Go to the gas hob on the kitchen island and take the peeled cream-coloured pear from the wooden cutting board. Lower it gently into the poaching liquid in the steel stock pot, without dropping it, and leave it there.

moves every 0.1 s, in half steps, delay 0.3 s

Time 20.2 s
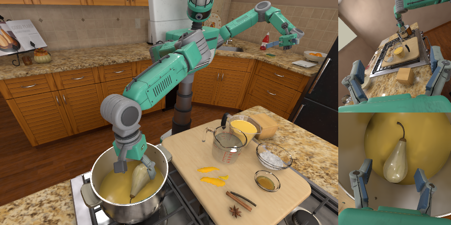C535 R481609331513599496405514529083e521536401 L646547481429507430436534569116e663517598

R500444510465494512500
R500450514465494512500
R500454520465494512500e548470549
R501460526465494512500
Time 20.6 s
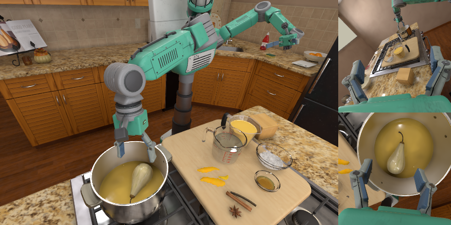C535 R481593331508597478404513524083e526525408 L646547481429507430436533569116e663517598

R501464530466494513500
R503468534466494513500
R502472538464494513500e535478554
R501476543465494512500e536486550
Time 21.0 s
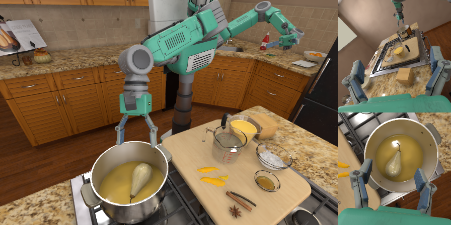C535 R481585335502590456402511517083e536517419 L646547481429507430436534569116e663517598

R502480546467494511500e535494544
R500482544470494511500e536502536
R499484539476496510500
R499488526485498507500
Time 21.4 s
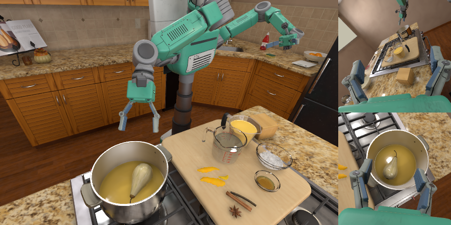C535 R482579344497573432401504510083e543511431 L646547481429507430436533569116e663517598

hold
hold
R497498500
hold
